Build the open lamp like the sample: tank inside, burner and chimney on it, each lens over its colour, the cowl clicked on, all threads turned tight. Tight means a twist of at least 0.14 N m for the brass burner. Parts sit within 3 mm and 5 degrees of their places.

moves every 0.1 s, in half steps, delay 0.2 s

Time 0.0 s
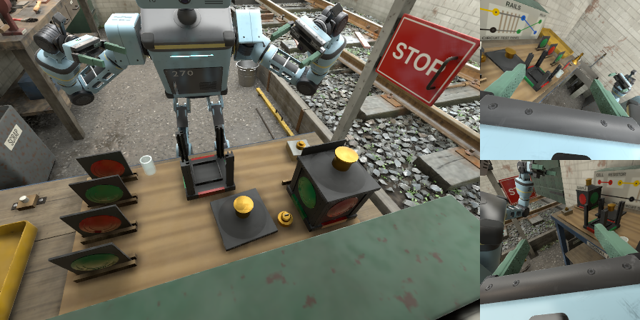C547 R399580434597516480480495402110e320638475 L533563411427520435433463565110e582621482

hold
B503499501
B513495505
B525490511
B537485516
B547482520
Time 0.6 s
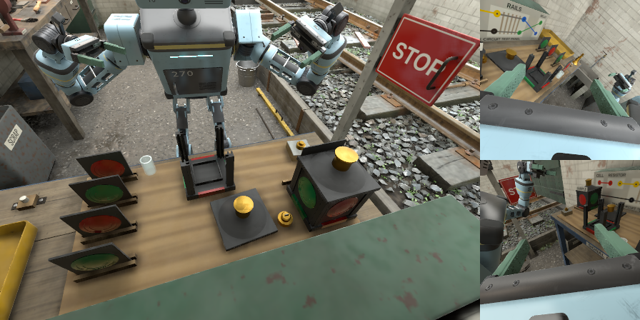C547 R399580431597516480481495402110e319638472 L534563409427519434432464564110e582621481

B553479522
B557478524
B558477525
B556478524
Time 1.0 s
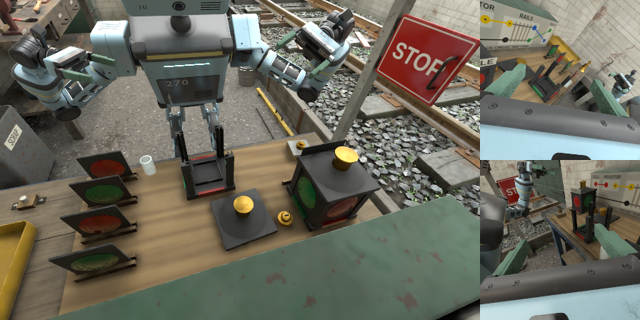C547 R401580405598516486487495401110e318638445 L536563392431520430429463560110e580621468

B552480522
B544483518
B535487515
B522491510
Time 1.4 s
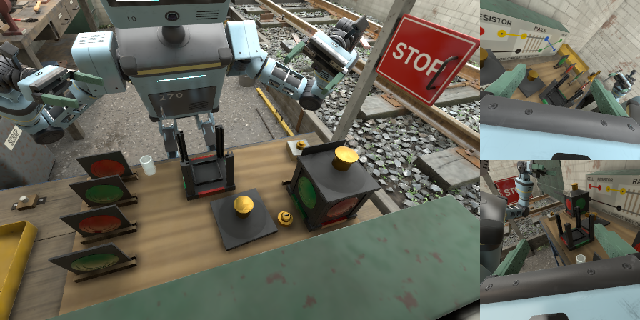C547 R404581380599516493493495400110e319638411 L539564375436520426425463555110e579621453

B510496505
hold
hold
hold
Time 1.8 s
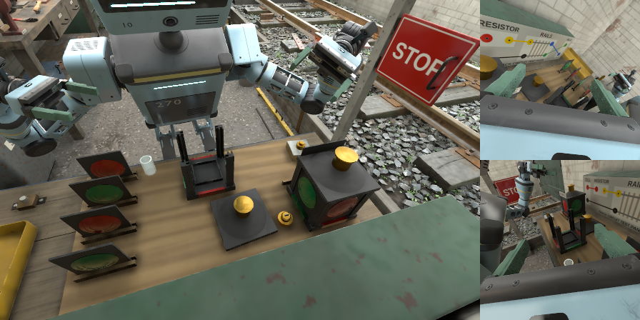C547 R406581367599516496497495400110e321638395 L542564367438520424423463553110e579621445

hold
hold
hold
hold
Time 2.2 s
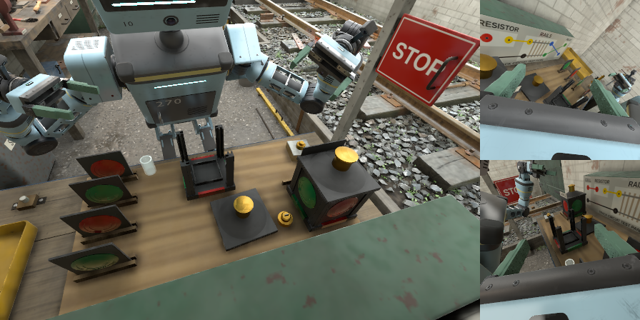C547 R406580368599516496497495400110e321638396 L542563367438520424423463553110e579621446

R500492500e501494498 L500492500e506484513
R499478502e503482497 L499476502e513460530
R499462502498500499500e504466495 L499458504498500499500e515440537
R499450502e501456492 L499448502e512432532
R500446500e497448490 L500446500e510430525
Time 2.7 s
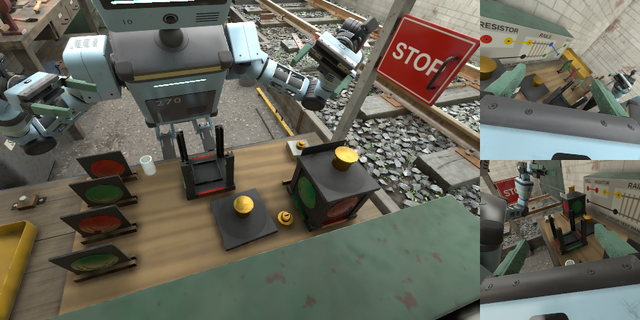C547 R406578368599516496497495400110e321636395 L542561367438520424423463553110e580617449

R500452500e498452493 L500450500e507436522
R500462500e503462499 L499460502e502450518
R500462500e502464501 L500462500e501452515
R501462498e502462501 L501464498e502448518
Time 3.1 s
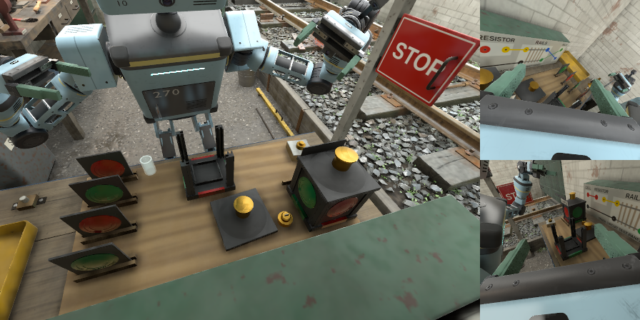C547 R406567368599515496497494400110e321625393 L542550368438520424423464553110e582602454

R501472498e506472506 L501476496e500454523
R501488498502500501500e509486510 L501490496502500501500e500468523
R501500498 Le500486511
hold
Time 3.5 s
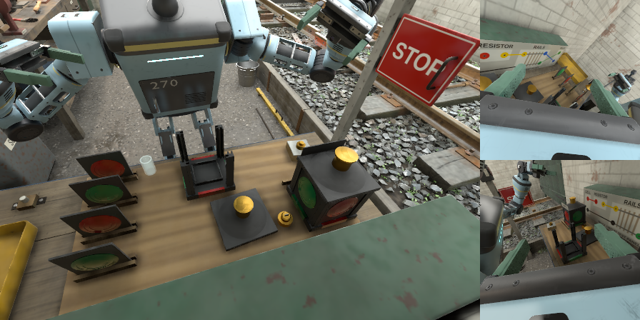C547 R406560368599515496497494400110e321618394 L542543368438519424423464553110e583591458

hold
L499498502
hold
L501512503505498498500
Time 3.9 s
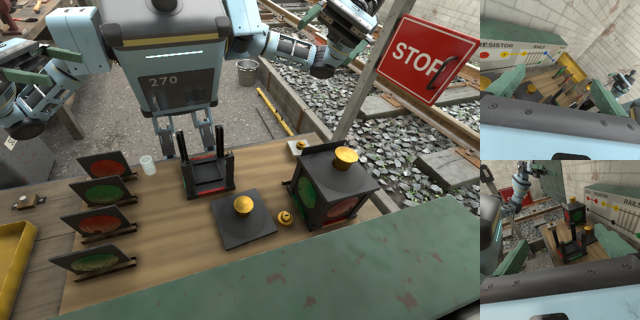C547 R406559368599516496497495400110e322618394 L542543367438520424423463553110e583590460

R500500500 L505526504511496493500
L507542509518496489500
L509556512524494487500
L511566512528492486500
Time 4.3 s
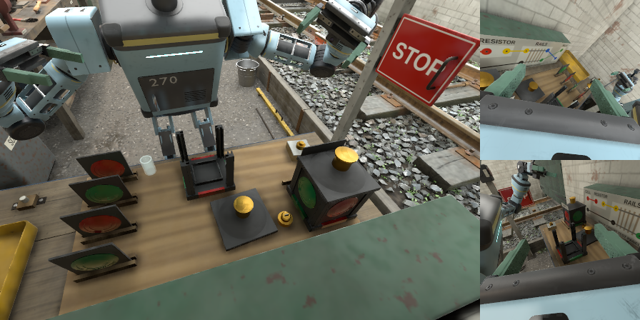C547 R406559368599516496497495400110e322618394 L543545368440524424422463550110e583589461

L512570515531492485500
L514572515531492483500
L514574515532490481497
L513572517531490483500
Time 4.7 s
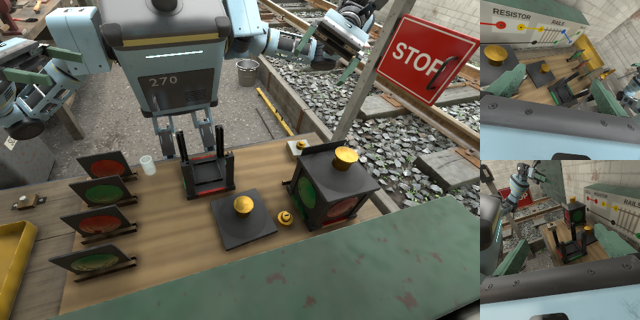C547 R406559368599516496497495400110e322618394 L545559371447545428416462538110e584585468

L513570517531492483500
L513572517531492483500
L513572517531490483500
L515570518531490483500
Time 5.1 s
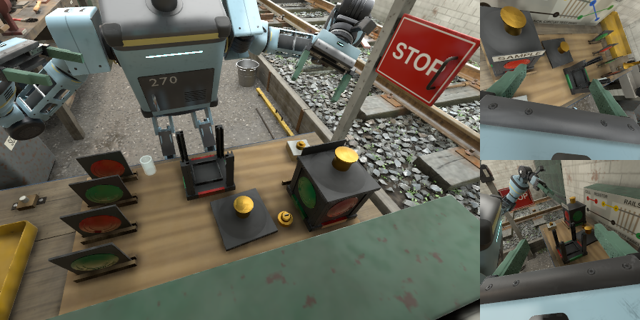C547 R406559368599516496497495400110e322618394 L548575374459567438409466524107e584582470

L514570520533492484500
L514570520533492484500
L512570519531492483500
L512568519531492483500
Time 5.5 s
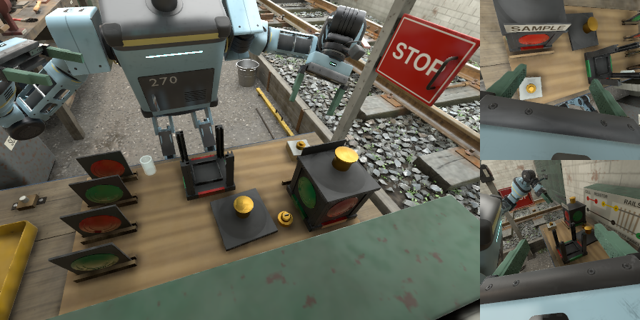C547 R406559368599516496497495400110e322618394 L551590378472584454404473510107e584583469

L512568519531490483500
L515570518531490483500
L515570518531492483497
L511564517531492485500
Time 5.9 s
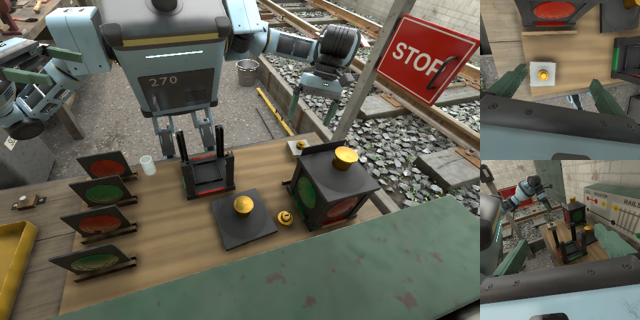C547 R406559368599516496497495400110e322618394 L554606383485595473401484499107e584585464

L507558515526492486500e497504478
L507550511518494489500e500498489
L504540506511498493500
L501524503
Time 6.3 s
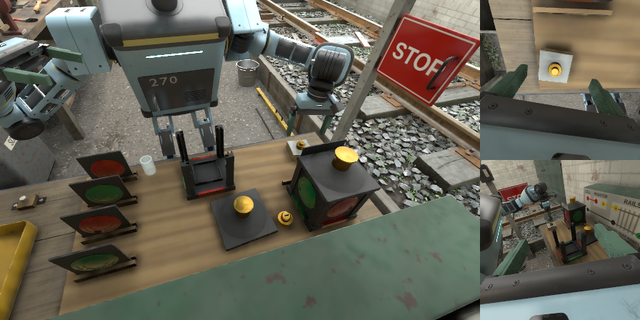C547 R406559368599516496497495400110e322618394 L556620386497600495400497491104e583589458

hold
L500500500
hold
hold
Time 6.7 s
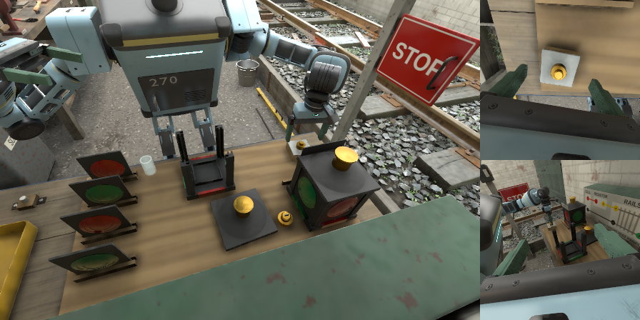C547 R406559368599516496497495400110e322618394 L557626387500600500401500490104e583589458

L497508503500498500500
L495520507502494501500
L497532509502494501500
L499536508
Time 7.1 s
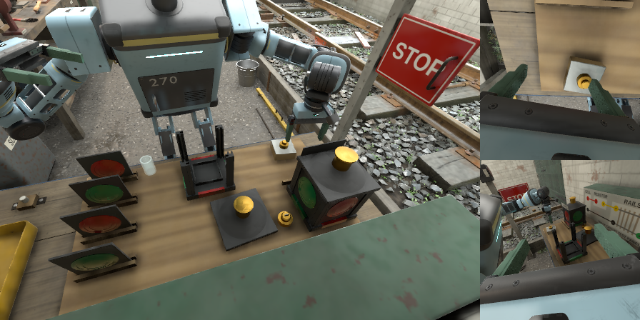C547 R406559368599516496497495400110e322618394 L556626387500600499401500489104e583590458

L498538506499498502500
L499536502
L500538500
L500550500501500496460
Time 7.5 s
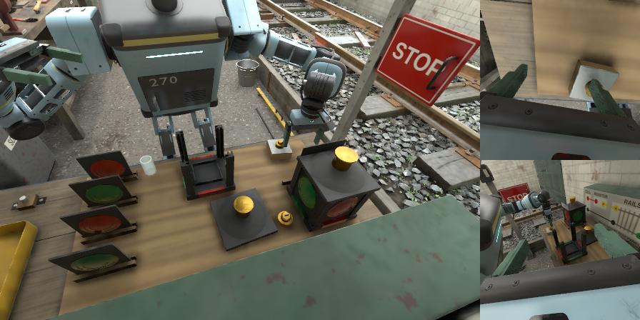C547 R406559368599516496497495400110e322618394 L556633389500600500401500487104e582591461

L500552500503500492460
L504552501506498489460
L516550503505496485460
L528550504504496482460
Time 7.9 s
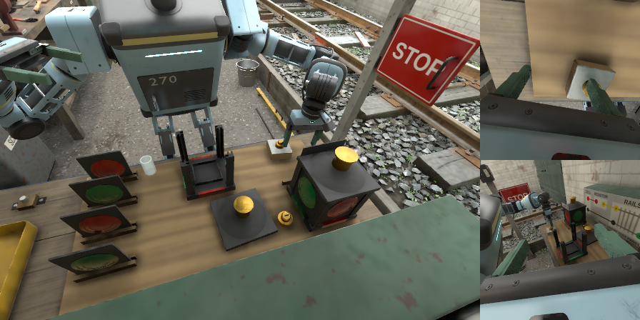C547 R405559368599515496497495400110e322618394 L554634389493600498401493487087e582591462

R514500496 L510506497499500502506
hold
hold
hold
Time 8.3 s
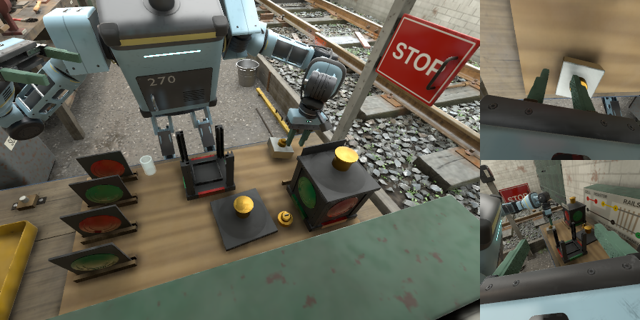C547 R405560368599515496497495400110e322618395 L551632388486599498402486487037e582592462

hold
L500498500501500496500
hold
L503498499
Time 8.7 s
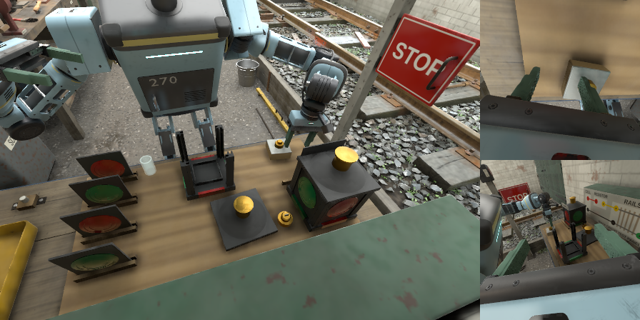C547 R406560368599516496497495400110e322618394 L552634388489599498401489487066e582592462

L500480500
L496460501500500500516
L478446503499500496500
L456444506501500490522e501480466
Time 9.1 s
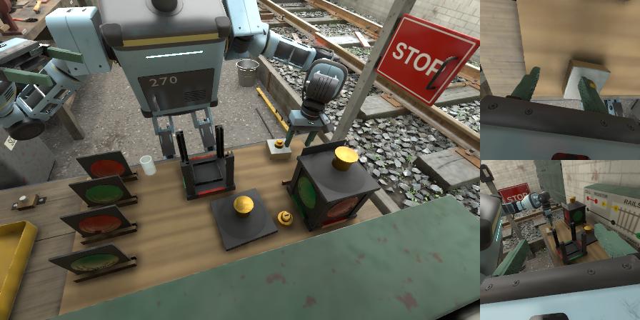C547 R406560368599516496497495400110e322618394 L552633388490600499401490487066e582592461

L433468510503500486500e500476458
L424496512503500486508e497480454
L446522509501502490500e493498466
L478536503502500494500e498506489
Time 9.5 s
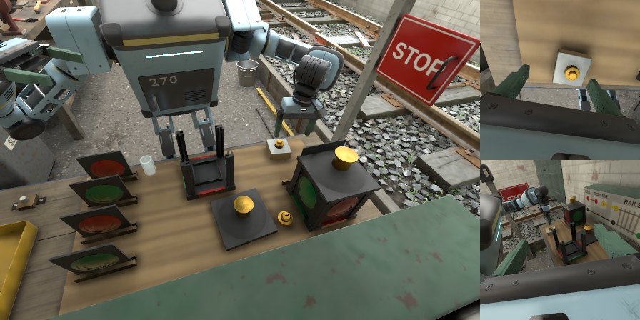C547 R406560368599516496497495400110e322618394 L544622389497600499401497487098e582588455

L496528501e498508499
L500510500500500500500
hold
hold
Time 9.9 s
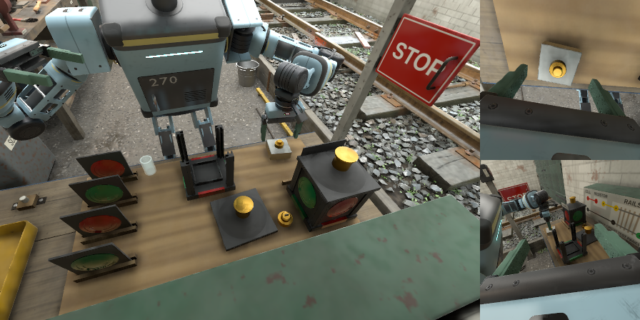C547 R406560368599516496497495400110e322618394 L536628390502600500401502487104e581588450

hold
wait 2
L499500497
hold
L500500500
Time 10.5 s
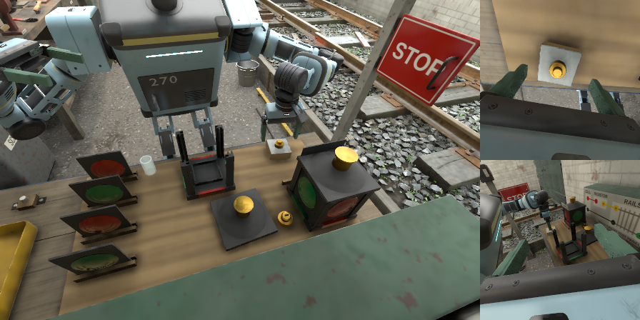C547 R406560368599516496497495400110e322618395 L536628390502600500401502487104e581588450

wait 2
L504516501499500502500
L508532501499498504500
L508540503
L504542501499498502500
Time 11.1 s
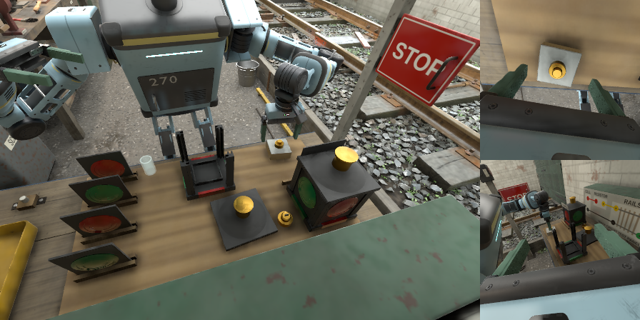C547 R406560368599516496497495400110e322618395 L536629390502600500401502488104e581588451

L502540501
L501534498
L500520500
hold
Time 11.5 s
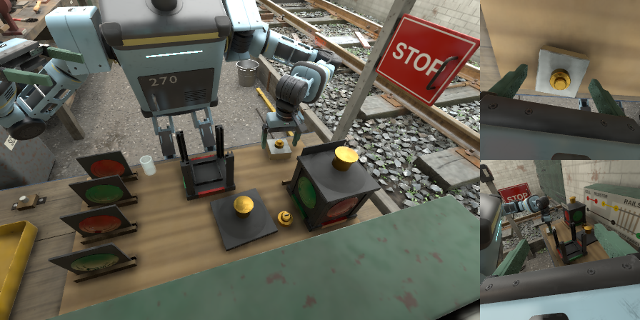C547 R406560368599516496497495400110e322618395 L538638391500600500401500486104e581591454

hold
L500500500500500500460
L500500500500500500460
L500500500500500500460
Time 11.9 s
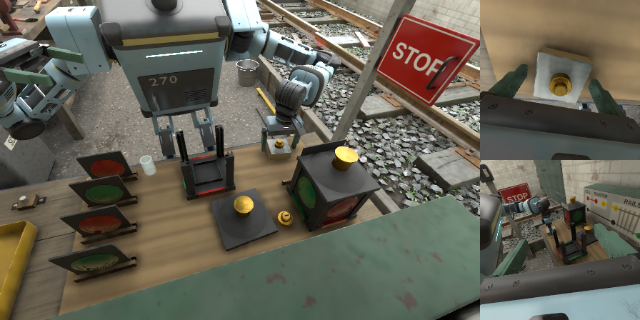C547 R406560368599516496497495400110e322618395 L538640391500600500401500486104e581592454

L500500500500500500460
L500500500500500500460
L500500500500500500490
L500500500500500500490
